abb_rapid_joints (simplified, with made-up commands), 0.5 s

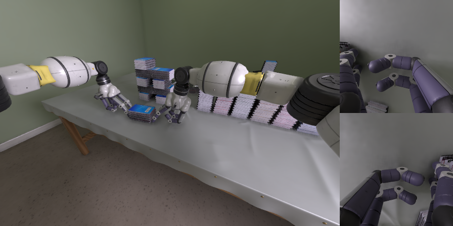R joints 107 8 -100 70 110 -78 -18, 804 61 -9, 4 18 -98, 20 96 18, 63, tips 29 40 152, 29 129 230, -29 130 229, -29 34 156. L joints 114 36 -122 55 -55 85 90, 895 497 -11, -4 -17 -98, 20 96 -18, 68, tips 29 -40 152, 29 -134 226, -29 -134 226, -29 -34 156. Torso joints 350. Camera 181 10 473, 84 9 -53, 11 -99 0
T_ROB_R: MoveAbsJ [107.5,8.0,-99.8,69.8,109.5,-77.9,-18.2], v10, fine, tool0;
T_ROB_R: g_MoveTo 63.4;
T_ROB_R: Set_thumb [29.5,40.2,152.4];
T_ROB_R: Set_index [29.5,129.2,229.9];
T_ROB_R: Set_middle [-29.5,129.7,229.5];
T_ROB_R: Set_ring [-29.5,34.4,156.0];
T_ROB_L: MoveAbsJ [114.1,35.9,-121.7,54.8,-55.0,85.0,90.5], v10, fine, tool0;
T_ROB_L: g_MoveTo 68.4;
T_ROB_L: Set_thumb [29.5,-40.2,152.1];
T_ROB_L: Set_index [29.5,-134.2,226.1];
T_ROB_L: Set_middle [-29.5,-134.1,226.1];
T_ROB_L: Set_ring [-29.5,-34.5,156.0];
Set_torso [350.0];

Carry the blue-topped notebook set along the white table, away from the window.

T_ROB_R: MoveAbsJ [107.5,8.1,-99.7,70.0,109.4,-78.0,-18.2], v10, fine, tool0;
T_ROB_R: g_MoveTo 76.1;
T_ROB_R: Set_thumb [29.5,40.1,152.5];
T_ROB_R: Set_index [29.5,141.5,223.4];
T_ROB_R: Set_middle [-29.5,142.0,222.9];
T_ROB_R: Set_ring [-29.5,34.4,156.4];
T_ROB_L: MoveAbsJ [114.1,35.9,-121.7,54.8,-55.1,85.1,90.5], v10, fine, tool0;
T_ROB_L: g_MoveTo 77.9;
T_ROB_L: Set_thumb [29.5,-40.3,152.4];
T_ROB_L: Set_index [29.5,-144.1,220.5];
T_ROB_L: Set_middle [-29.5,-144.2,220.4];
T_ROB_L: Set_ring [-29.5,-34.5,156.7];
